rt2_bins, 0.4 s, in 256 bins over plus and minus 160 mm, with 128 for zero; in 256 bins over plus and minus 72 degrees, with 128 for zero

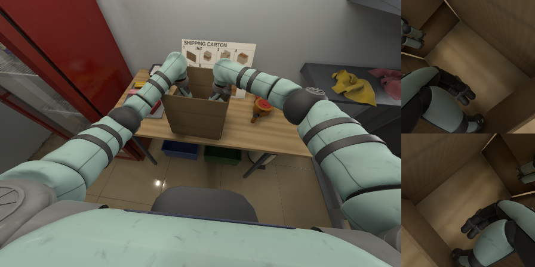R 526 -50 129, -4 -53 -85, 8 85 -53, 25, tips 12 23 104, 18 60 105, 4 61 105. L 548 149 133, 6 52 -85, 7 85 52, 24, tips 12 -24 103, 18 -60 106, 4 -61 106. Base. Camera 70 3 618, 54 5 -84, 9 -100 0

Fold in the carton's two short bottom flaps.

0 128 126 127 127 128 128 142 129 124 128 128 128 128 128 128 128 128 131 128 129 128 128 137 128 133 128 128 128 128 128 128 128 128 128 128
